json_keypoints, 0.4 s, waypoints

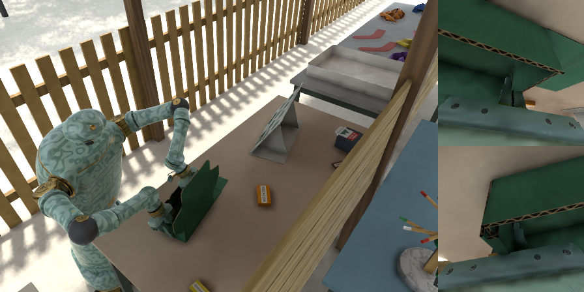R 572 -109 23, 43 -4 -90, 13 99 2, 13. L 607 116 48, 55 -1 -83, 2 100 0, 2. Base. Camera 1064 -776 1178, -28 71 -65, 94 35 -3
{"right": {"points": [519.6, -103.8, 130.8, 569.4, -125.1, 22.5, 573.8, -92.2, 23.1]}, "left": {"points": [540.8, 117.2, 148.1, 607.5, 126.5, 48.2, 607.1, 104.5, 48.3]}, "base": [0.0, 0.0, 0.000]}

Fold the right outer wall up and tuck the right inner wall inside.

{"right": {"points": [515.2, -107.4, 103.2, 570.4, -130.6, -2.1, 574.7, -97.7, -1.9]}, "left": {"points": [543.2, 118.4, 144.3, 610.0, 127.3, 44.5, 609.8, 107.3, 44.6]}}
